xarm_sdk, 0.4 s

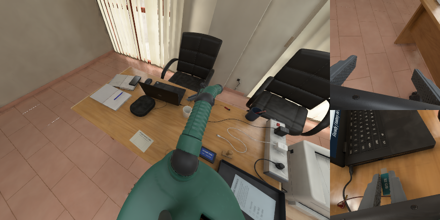R 248 -767 34, 70 9 -71, 13 -99 0, 17. L 332 499 193, 63 -42 -66, -42 -89 17, 110. Base. Head -58 53. Camera 70 -65 772, 32 -51 -80, -85 -53 0
right.set_servo_cartesian([247.6, -767.1, 34.4, 179.8, -44.9, 7.8])
right.set_gripper_position(129)
left.set_servo_cartesian([332.0, 498.8, 193.1, 165.9, -47.2, -14.7])
left.set_gripper_position(850)
base.move(0.0, 0.0, 0.0)
head.move(-58.1, 52.6)

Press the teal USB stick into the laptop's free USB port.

right.set_servo_cartesian([269.5, -761.6, 22.6, 179.7, -44.8, 7.8])
right.set_gripper_position(0)
left.set_servo_cartesian([332.2, 498.6, 193.1, 165.9, -47.2, -14.6])
base.move(0.0, -0.2, 0.0)
